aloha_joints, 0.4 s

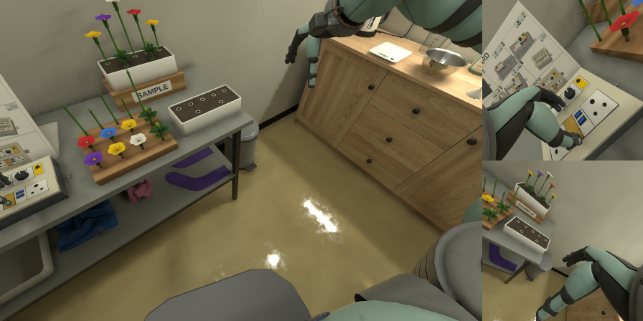R joints 84 89 -51 119 -128 95 -155, 486 -277 326, 0 0 -100, 100 0 0, 81, tips 13 -10 103, 18 89 104, 3 90 105. L joints 77 87 -96 96 65 -44 84, 539 458 68, 0 1 -100, -94 -34 0, 54, tips 13 -6 104, 17 -73 105, 4 -73 105. Torso joints 235. Base. Camera 138 -24 550, 55 -21 -80, -30 -95 4
[1.343, 1.515, -1.669, 1.676, 1.137, -0.766, 1.474, 0.67, 0.013, -0.006, 0.104, 0.017, -0.073, 0.105, 0.004, -0.073, 0.105, 1.473, 1.545, -0.886, 2.073, -2.227, 1.663, -2.707, 1.00, 0.013, -0.010, 0.103, 0.018, 0.089, 0.104, 0.003, 0.090, 0.105, 0.235, 0.000, 0.000, 0.000]

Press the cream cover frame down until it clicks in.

[1.340, 1.526, -1.666, 1.707, 1.124, -0.781, 1.501, 0.68, 0.013, -0.005, 0.104, 0.017, -0.073, 0.105, 0.004, -0.073, 0.105, 1.473, 1.545, -0.886, 2.072, -2.227, 1.663, -2.707, 1.00, 0.013, -0.010, 0.103, 0.018, 0.089, 0.104, 0.003, 0.090, 0.105, 0.235, 0.000, 0.000, 0.000]
